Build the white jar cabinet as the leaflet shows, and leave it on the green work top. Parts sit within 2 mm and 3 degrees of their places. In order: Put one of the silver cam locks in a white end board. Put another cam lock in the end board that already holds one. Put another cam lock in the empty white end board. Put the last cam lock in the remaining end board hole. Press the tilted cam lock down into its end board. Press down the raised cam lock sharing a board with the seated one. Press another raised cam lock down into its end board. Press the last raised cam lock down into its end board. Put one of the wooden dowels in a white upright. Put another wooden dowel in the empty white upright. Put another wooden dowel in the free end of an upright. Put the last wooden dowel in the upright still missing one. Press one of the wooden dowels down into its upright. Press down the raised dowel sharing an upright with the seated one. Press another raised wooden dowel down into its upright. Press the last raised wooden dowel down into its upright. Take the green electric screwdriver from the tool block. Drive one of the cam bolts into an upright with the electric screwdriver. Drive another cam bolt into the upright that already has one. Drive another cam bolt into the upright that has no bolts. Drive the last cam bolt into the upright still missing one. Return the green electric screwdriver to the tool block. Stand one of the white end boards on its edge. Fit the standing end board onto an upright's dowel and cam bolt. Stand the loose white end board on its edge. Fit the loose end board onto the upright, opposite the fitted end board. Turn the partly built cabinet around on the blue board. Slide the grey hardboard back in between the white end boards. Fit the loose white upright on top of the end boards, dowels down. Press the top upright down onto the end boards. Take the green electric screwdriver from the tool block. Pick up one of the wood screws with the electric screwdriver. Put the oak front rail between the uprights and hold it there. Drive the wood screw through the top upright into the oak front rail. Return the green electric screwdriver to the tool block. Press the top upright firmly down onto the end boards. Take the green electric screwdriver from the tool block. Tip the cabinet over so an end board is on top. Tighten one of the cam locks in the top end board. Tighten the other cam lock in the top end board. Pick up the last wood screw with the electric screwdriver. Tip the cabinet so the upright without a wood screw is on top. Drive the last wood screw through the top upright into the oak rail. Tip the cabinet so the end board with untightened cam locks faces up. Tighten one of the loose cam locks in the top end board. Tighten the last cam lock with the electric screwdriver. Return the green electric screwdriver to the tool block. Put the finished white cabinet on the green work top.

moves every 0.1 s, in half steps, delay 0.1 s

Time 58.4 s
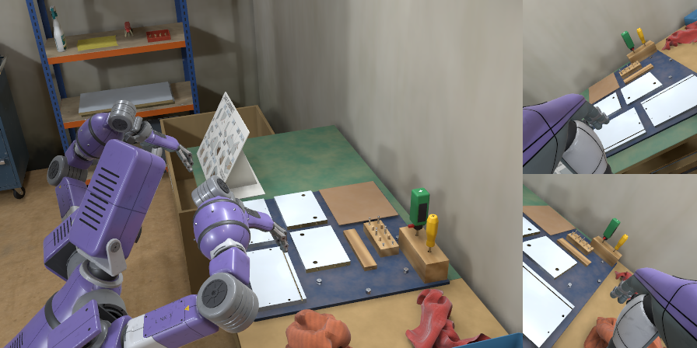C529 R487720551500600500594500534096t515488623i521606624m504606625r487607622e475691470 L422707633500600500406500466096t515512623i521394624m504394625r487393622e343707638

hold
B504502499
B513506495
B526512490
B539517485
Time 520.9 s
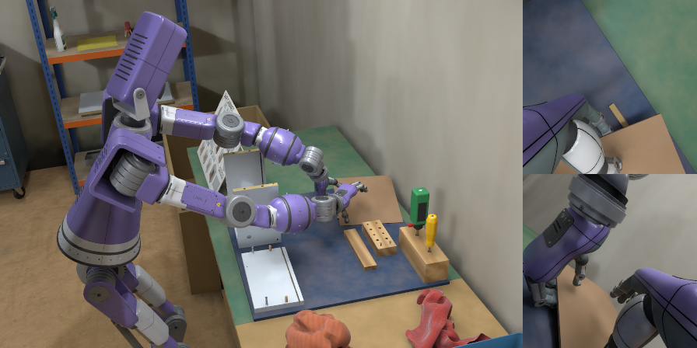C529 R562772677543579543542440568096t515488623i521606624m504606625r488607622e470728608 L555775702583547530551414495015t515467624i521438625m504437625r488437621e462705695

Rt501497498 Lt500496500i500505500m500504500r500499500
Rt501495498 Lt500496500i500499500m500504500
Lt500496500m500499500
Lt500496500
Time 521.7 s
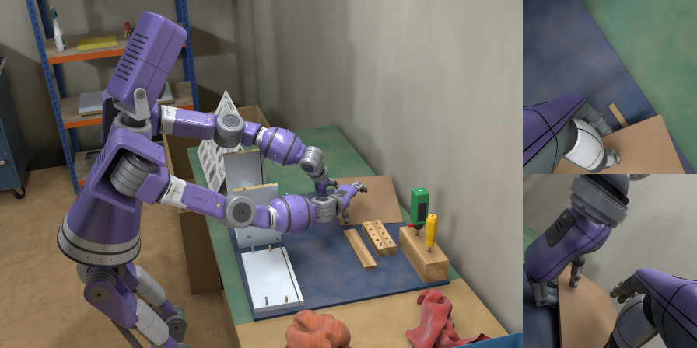C529 R562772677543579544542439568096t514486621i521606624m504606625r488607622e469728608 L555774702583547530551414495005t515459624i521438625m504439625r488437622e462705695

Lt505468481i499521491m500512495r500505498
Lt505467479i499522490m500512494r500505498
Rt503497499 Lt505468480m501512494
Lt504469481
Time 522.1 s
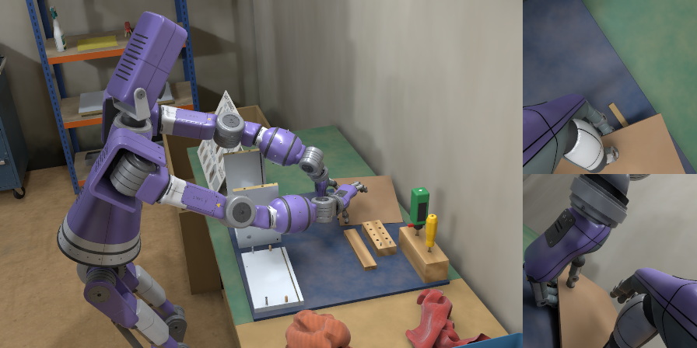C529 R562772677544579544542439568096t515487621i521606624m504606625r488607622e469728608 L555775702583547530550414494000t516454622i525442625m503441625r488438621e462705695

Rt503496499
hold
hold
hold
Li493521490r501505499
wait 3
R498488499 L486482501500502503500t505465477i495525487m500514493r500507498
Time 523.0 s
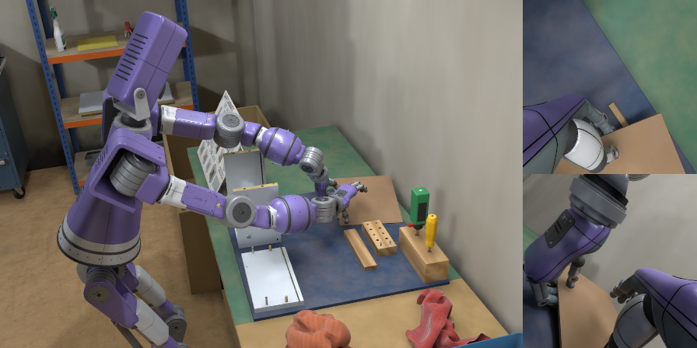C529 R562772677544579544541439568096t515486621i521606624m504606625r488607622e469728608 L555775702583546530550414494000t516454622i524442625m505441625r488439621e462705695

R497468497 L470462501497506503500t506462473i495528485m500516492r500507497
R495450491e505508437 L463452504r501508497
R487448479e509502422 L465460502493504502500m501516491r501509497
R477444453e507498394 L469464500490502502500i498527486
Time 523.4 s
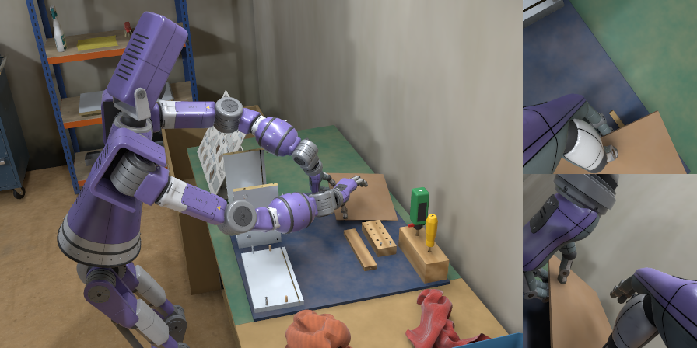C529 R561765676544579543542439568096t518483620i521606624m504606625r488607622e470730601 L549768703584547527551414494000t515453622i521442624m503442625r488439621e461697708

R467438434t499501501e497494378 L473462501489500504500e486460545
R461432424t498502501 L470454501491500508500e488458537
R464420424t498504502 L469438503491500511500t507461472m500513493r500503499e488454534
R471412432 L476428501493498521500
